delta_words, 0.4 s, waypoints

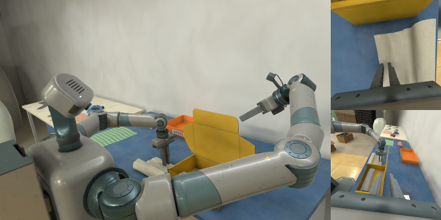R 294 389 996, -55 58 60, 74 0 68, 25. L -76 738 1291, 0 100 0, -74 0 -68, 16. Base. Camera 751, -3 31 95, 99 11 0

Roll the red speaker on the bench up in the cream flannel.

R right 0 tipaway 0 L right 19 down 1 away 17 tipaway 0 close 2 B500500500
